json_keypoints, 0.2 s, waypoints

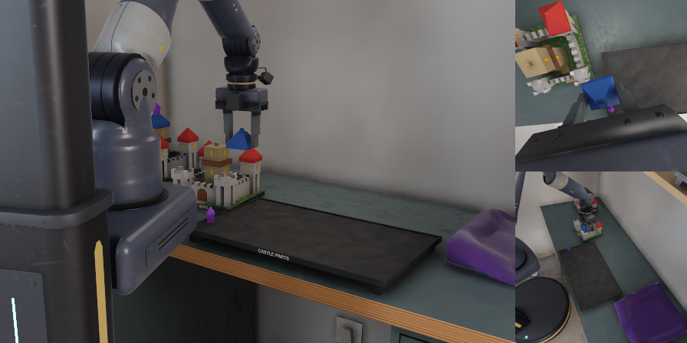R 528 -84 913, 0 -1 -100, -21 -98 1, 53. Base. Camera -829 -439 1202, 94 22 -25, 23 -97 1
{"arm": {"points": [527.8, -83.0, 1032.9, 535.6, -48.1, 912.7, 520.4, -119.8, 913.2]}, "base": [0.0, 0.0, 0.000]}

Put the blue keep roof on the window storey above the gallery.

{"arm": {"points": [566.9, -50.4, 1042.2, 574.5, -19.5, 922.3, 560.3, -81.3, 922.2]}, "base": [-0.1, 0.0, 0.000]}
